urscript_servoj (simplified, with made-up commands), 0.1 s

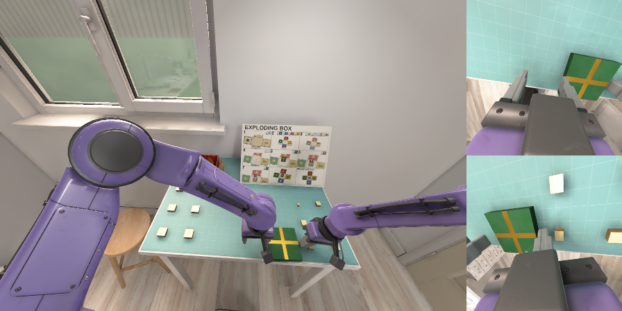R joints 148 31 1 130 -29 -21 19, 384 -232 24, 6 27 -96, 6 -96 -27, 0. L joints 129 -6 50 107 -44 -49 101, 377 -55 45, 7 -3 -100, 4 -100 3, 66. Torso joints 668. Base. Camera 135 6 625, 77 6 -64, 7 -100 0
right: servoj([2.5781, 0.5346, 0.0220, 2.2766, -0.5027, -0.3660, 0.3328])
right: rq_move(255)
left: servoj([2.2527, -0.1070, 0.8675, 1.8705, -0.7716, -0.8572, 1.7580])
left: rq_move(75)
set_torso([0.668])
set_base([0.000, 0.000, 0.0000])

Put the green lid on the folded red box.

right: servoj([2.5636, 0.5318, 0.0255, 2.2719, -0.5065, -0.3559, 0.3312])
left: servoj([2.2156, -0.1443, 0.8314, 1.8494, -0.8092, -0.8086, 1.7601])
set_base([0.000, 0.000, 0.0002])
